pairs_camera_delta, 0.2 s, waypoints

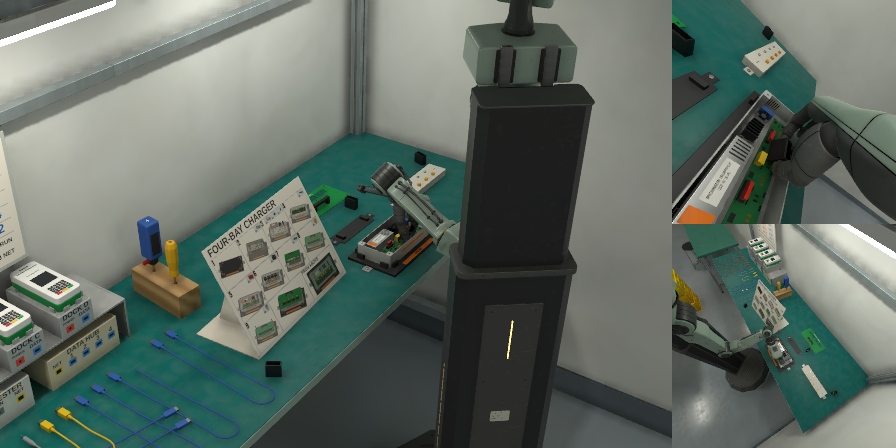R 214 22 2572, 9 87 49, 59 -44 68, 17, tips 16 30 148, 25 79 150, 8 54 76, -14 52 68. Base. Camera 1428, 0 -85 -53

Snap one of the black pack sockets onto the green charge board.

position x=+1 y=-3 z=-1 rotation rx=-3.0 ry=+3.6 rz=-2.5 grip=-15 thumb thumb_x=+7 thumb_y=+36 thumb_z=-12 index index_x=+1 index_y=-35 index_z=-15 middle middle_x=+0 middle_y=+0 middle_z=+0 ring ring_x=+0 ring_y=+0 ring_z=+0 | base forward=+0 left=+0 turn_left=+0.0
